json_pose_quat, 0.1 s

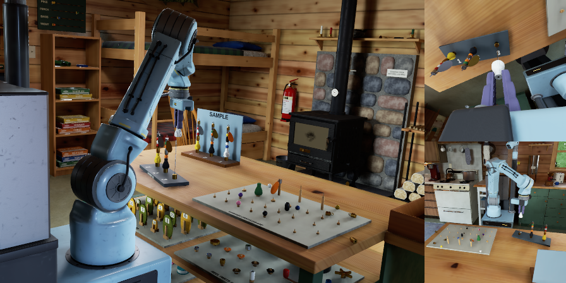R 484 275 200, 0 -1 -100, -27 -96 1, 11. Base. Camera -427 -871 432, 67 72 -19, 74 -67 6
{"arm": {"position": [0.484, 0.275, 0.200], "rotation": [0.004, 0.991, -0.134, -0.002], "gripper": 0.011}, "base": [0.000, 0.000, 0.000]}

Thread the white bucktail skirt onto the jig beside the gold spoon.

{"arm": {"position": [0.479, 0.276, 0.197], "gripper": 0.009}}
